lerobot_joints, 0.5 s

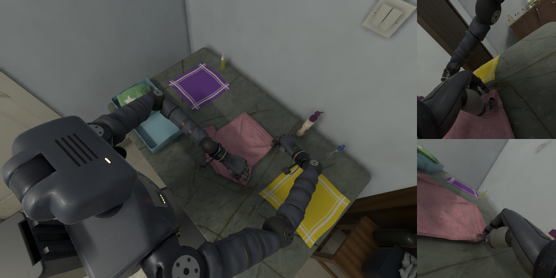R joints 60 23 -60 40 130 -60 -83, 682 -110 26, 9 50 -86, 33 80 50, 0, tips 13 42 125, 17 52 126, 6 45 62, -10 43 56, -22 41 51. L joints 63 26 -96 105 28 -18 37, 435 -127 25, 14 -45 -88, -27 84 -47, 10, tips 15 -29 124, 15 -64 125, 6 -44 74, -10 -40 66, -22 -39 60. Torso joints 602. Base. Camera 189 -203 876, 27 34 -90, 76 -65 -2
{"right_j1.pos": 60.4, "right_j2.pos": 23.5, "right_j3.pos": -60.2, "right_j4.pos": 39.5, "right_j5.pos": 129.8, "right_j6.pos": -59.6, "right_j7.pos": -83.3, "right_grip.pos": 0, "right_thumb_x.pos": 13.4, "right_thumb_y.pos": 41.6, "right_thumb_z.pos": 124.6, "right_index_x.pos": 16.8, "right_index_y.pos": 52.4, "right_index_z.pos": 125.8, "right_middle_x.pos": 6.4, "right_middle_y.pos": 45.2, "right_middle_z.pos": 62.4, "right_ring_x.pos": -10.0, "right_ring_y.pos": 43.4, "right_ring_z.pos": 55.7, "right_little_x.pos": -21.8, "right_little_y.pos": 41.5, "right_little_z.pos": 50.8, "left_j1.pos": 63.3, "left_j2.pos": 26.0, "left_j3.pos": -96.4, "left_j4.pos": 105.4, "left_j5.pos": 28.2, "left_j6.pos": -18.2, "left_j7.pos": 37.0, "left_grip.pos": 10, "left_thumb_x.pos": 15.2, "left_thumb_y.pos": -29.0, "left_thumb_z.pos": 124.4, "left_index_x.pos": 15.3, "left_index_y.pos": -64.2, "left_index_z.pos": 125.4, "left_middle_x.pos": 6.4, "left_middle_y.pos": -43.7, "left_middle_z.pos": 74.3, "left_ring_x.pos": -9.9, "left_ring_y.pos": -40.3, "left_ring_z.pos": 65.8, "left_little_x.pos": -21.6, "left_little_y.pos": -39.0, "left_little_z.pos": 59.5, "t1.pos": 601.8, "forward.pos": 0.0, "left.pos": 0.0, "turn_left.pos": 0.0}

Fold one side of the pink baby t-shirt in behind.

{"right_j1.pos": 60.4, "right_j2.pos": 23.5, "right_j3.pos": -60.2, "right_j4.pos": 39.5, "right_j5.pos": 129.8, "right_j6.pos": -59.6, "right_j7.pos": -83.3, "right_grip.pos": 0, "right_thumb_x.pos": 21.2, "right_thumb_y.pos": 84.2, "right_thumb_z.pos": 98.0, "right_index_x.pos": 25.9, "right_index_y.pos": 9.0, "right_index_z.pos": 96.8, "right_middle_x.pos": 6.5, "right_middle_y.pos": 44.7, "right_middle_z.pos": 62.8, "right_ring_x.pos": -10.4, "right_ring_y.pos": 43.0, "right_ring_z.pos": 55.7, "right_little_x.pos": -21.1, "right_little_y.pos": 40.7, "right_little_z.pos": 51.6, "left_j1.pos": 63.2, "left_j2.pos": 24.5, "left_j3.pos": -95.9, "left_j4.pos": 104.3, "left_j5.pos": 28.0, "left_j6.pos": -18.7, "left_j7.pos": 37.0, "left_grip.pos": 11, "left_thumb_x.pos": 15.4, "left_thumb_y.pos": -28.5, "left_thumb_z.pos": 124.6, "left_index_x.pos": 14.7, "left_index_y.pos": -64.3, "left_index_z.pos": 125.5, "left_middle_x.pos": 6.3, "left_middle_y.pos": -43.6, "left_middle_z.pos": 74.8, "left_ring_x.pos": -9.9, "left_ring_y.pos": -40.4, "left_ring_z.pos": 65.9, "left_little_x.pos": -21.4, "left_little_y.pos": -39.0, "left_little_z.pos": 59.6, "t1.pos": 601.8, "forward.pos": 0.2, "left.pos": 0.0, "turn_left.pos": 0.0}
